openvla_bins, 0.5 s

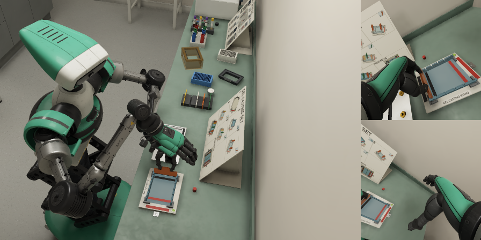R -27 114 1068, -6 71 70, 98 16 -8, 96, tips 15 -24 116, 21 118 117, 4 119 118, -13 119 114, -28 115 94. L -63 211 1417, -9 86 50, -98 -16 9, 21, tips 15 -21 124, 15 -71 125, 6 -43 68, -10 -41 61, -21 -40 55. Base. Camera 2031, 6 -71 -70

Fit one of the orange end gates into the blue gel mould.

128 128 128 128 128 128 255 128 128 128 128 128 128 128 128 128 128 128 128 128 128 128 127 134 134 128 128 128 16 128 128 128 128 128 128 128 128 128 128 128 128 128 128 128 128 128 128
